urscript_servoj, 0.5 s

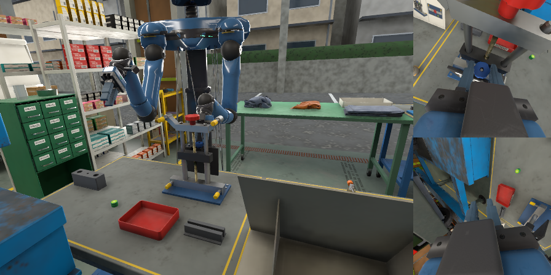R joints 5 30 125 0 -108 90, 621 -263 1122, 73 -6 -68, -68 6 -73, 22. L joints -23 2 119 -13 -70 15, 569 60 933, 79 -10 -61, -12 -99 1, 35. Torso joints 633. Base. Camera 1414 147 1231, -95 -6 -31, -5 100 -4
servoj([0.0913, 0.5259, 2.1838, 0.0083, -1.8922, 1.5705]) # right
rq_move(196) # right
servoj([-0.4038, 0.0354, 2.0808, -0.2325, -1.2264, 0.2642]) # left
rq_move(161) # left
set_torso([0.633])
set_base([0.000, 0.000, 0.0000])

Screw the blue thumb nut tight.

servoj([0.0909, 0.5259, 2.1855, 0.0074, -1.8935, 1.5705]) # right
servoj([-0.0864, 0.0932, 2.0117, 0.5390, -1.3479, -0.6135]) # left
rq_move(255) # left
set_base([0.000, 0.000, -0.0003])
